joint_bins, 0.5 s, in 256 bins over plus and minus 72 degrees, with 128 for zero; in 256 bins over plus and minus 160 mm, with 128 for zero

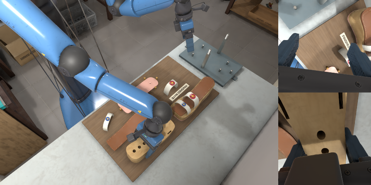R joints -9 38 43 -18 -88 -66, 617 -198 47, -6 -33 -94, 98 -21 1, 68. L joints 8 9 114 0 -103 -149, 532 279 191, 34 5 -94, 60 -78 18, 94. Torso joints 747. Camera 725 -377 809, -30 43 -85, 81 58 1

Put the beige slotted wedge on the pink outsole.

128 111 175 138 113 159 158 128 128 128 128 128 128 255 128
